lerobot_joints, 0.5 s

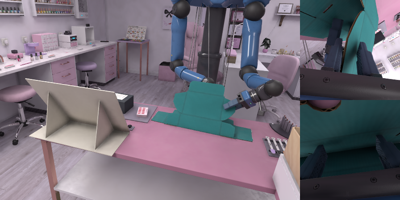R joints -46 -5 95 -40 -58 58, 469 15 21, 75 -1 -66, 1 100 0, 93. L joints 12 13 87 54 -110 -139, 491 127 112, -7 -79 -61, 64 -51 58, 30. Torso joints 708. Base. Camera 1532 1 546, -89 -24 -39, -28 96 4
{"right_j1.pos": -46.1, "right_j2.pos": -5.1, "right_j3.pos": 94.5, "right_j4.pos": -39.7, "right_j5.pos": -58.4, "right_j6.pos": 58.4, "right_grip.pos": 99, "left_j1.pos": 11.5, "left_j2.pos": 13.4, "left_j3.pos": 86.7, "left_j4.pos": 53.5, "left_j5.pos": -109.6, "left_j6.pos": -139.2, "left_grip.pos": 32, "t1.pos": 707.6, "forward.pos": 0.0, "left.pos": 0.0, "turn_left.pos": 0.0}

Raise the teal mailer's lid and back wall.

{"right_j1.pos": -45.0, "right_j2.pos": -4.8, "right_j3.pos": 92.7, "right_j4.pos": -38.0, "right_j5.pos": -57.7, "right_j6.pos": 57.8, "right_grip.pos": 99, "left_j1.pos": 14.0, "left_j2.pos": 25.3, "left_j3.pos": 63.8, "left_j4.pos": 67.6, "left_j5.pos": -106.4, "left_j6.pos": -107.2, "left_grip.pos": 31, "t1.pos": 706.7, "forward.pos": 0.2, "left.pos": 0.0, "turn_left.pos": 0.0}
